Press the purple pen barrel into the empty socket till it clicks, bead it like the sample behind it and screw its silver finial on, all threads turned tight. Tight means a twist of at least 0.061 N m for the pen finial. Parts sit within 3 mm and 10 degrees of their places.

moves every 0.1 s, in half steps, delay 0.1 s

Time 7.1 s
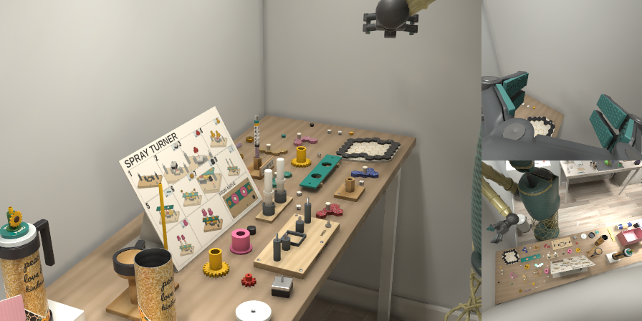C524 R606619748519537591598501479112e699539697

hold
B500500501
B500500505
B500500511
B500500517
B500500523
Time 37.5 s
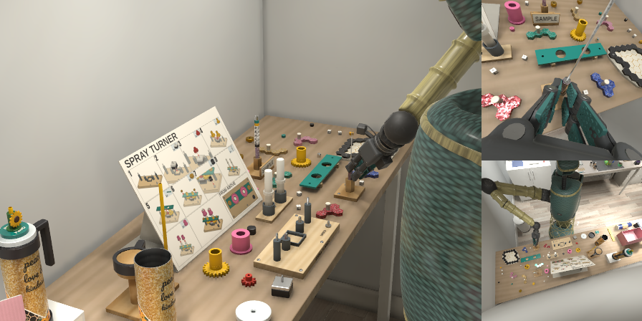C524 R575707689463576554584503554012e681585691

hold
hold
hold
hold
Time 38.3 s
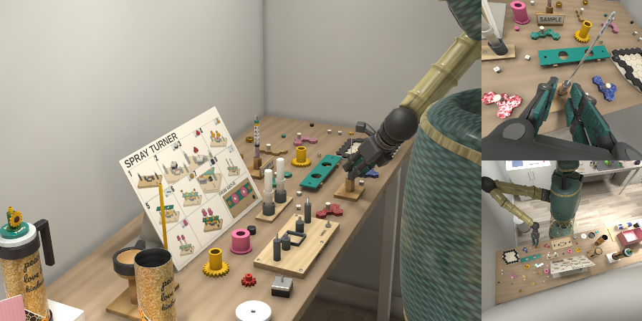C524 R574706690460577549580503560025e683583690

R483466515499460494500
R483462518498454492500
R484464517496456493500
R485468514497464495500
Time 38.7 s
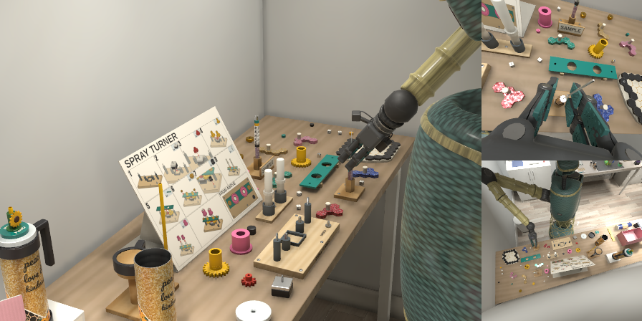C524 R571699694451580535558500582025e686572682

R488476512498474497500
R492484507499482498482
R496492505499490498500
R498500501
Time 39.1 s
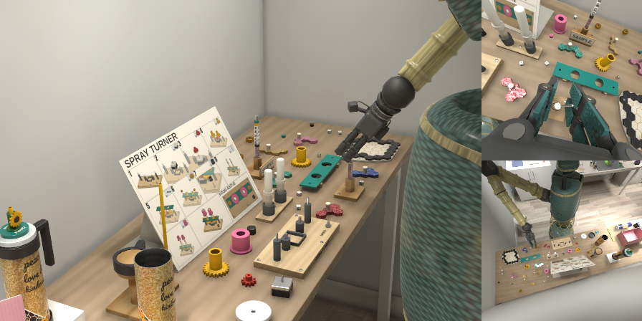C524 R569695696447582524542500591017e679559672

hold
hold
hold
hold
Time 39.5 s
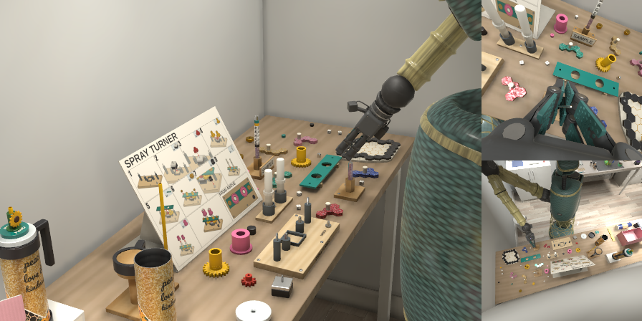C524 R569695696448582524542500591005e677557671

R500510500
R500518500
R500520500
R500518500
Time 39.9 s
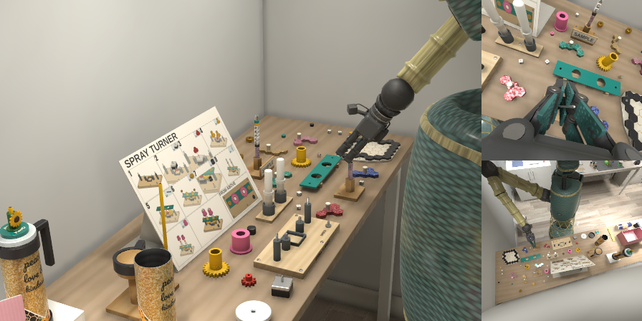C524 R569697696448582524542500591004e678560673

R499526498
R500530500
R501528502
R500524500
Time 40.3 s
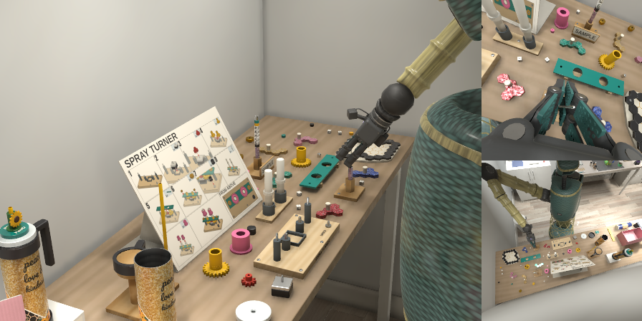C524 R569700696448582524542500591004e680564677

hold
hold
hold
R500504500500500500538
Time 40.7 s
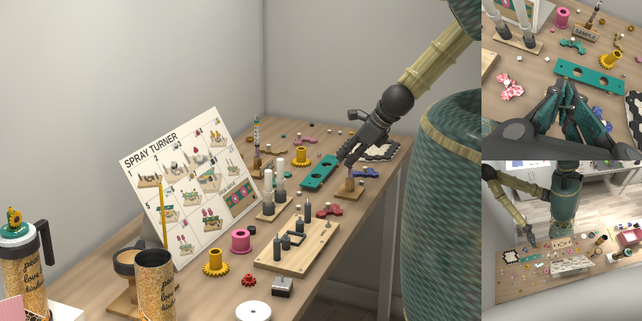C524 R569701696448582524542500591004e681566678

R502486499
R507462496
R514444492
R513448490
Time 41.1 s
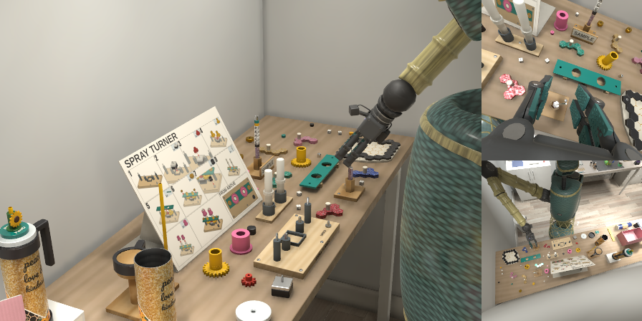C524 R570696696447582524542500591044e681561674

R509464495
R504482500
R503490501
hold
